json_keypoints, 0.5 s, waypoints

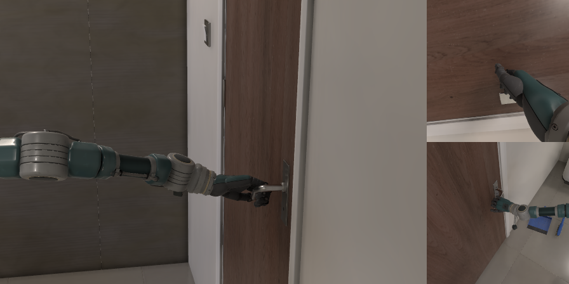R 844 -238 931, 53 -47 -70, 83 45 33, 0, tips 58 98 79, 23 68 93, 5 63 96, -12 59 92, -30 56 81. Camera 455 -1716 1643, 18 93 -33, 98 -18 1
{"arm": {"points": [780.4, -180.6, 1015.3, 835.9, -242.0, 927.8, 852.5, -233.1, 934.4], "thumb": [58.4, 98.4, 78.6], "index": [22.7, 67.7, 92.9], "middle": [4.8, 63.4, 95.7], "ring": [-12.2, 59.2, 91.7], "little": [-30.0, 55.6, 80.7]}}

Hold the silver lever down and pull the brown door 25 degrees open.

{"arm": {"points": [763.4, -184.1, 997.5, 816.9, -258.3, 919.3, 833.8, -249.0, 924.5], "thumb": [54.2, 99.8, 78.2], "index": [22.7, 64.3, 88.6], "middle": [4.8, 58.5, 90.0], "ring": [-12.2, 55.2, 87.1], "little": [-30.1, 54.3, 79.4]}}
